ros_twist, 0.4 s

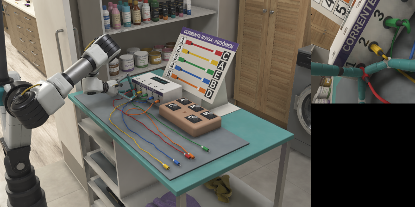R 703 168 40, 93 8 -36, -36 -3 -93, 7, tips 0 -7 163, 10 4 167, -11 4 167. Base. Camera -175 -1384 832, 49 75 -44, 83 -56 -4

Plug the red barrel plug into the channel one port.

twist: {linear: {x: 0.000, y: 0.000, z: 0.000}, angular: {x: 0.00, y: 0.00, z: 0.00}}
gripper: {position: 0.020}
thumb: {thumb_x: 0.000, thumb_y: -0.023, thumb_z: 0.010}
index: {index_x: 0.034, index_y: 0.021, index_z: 0.013}
middle: {middle_x: -0.033, middle_y: 0.018, middle_z: 0.012}
cmd_vel: {linear: {x: 0.000, y: 0.000}, angular: {z: 0.000}}
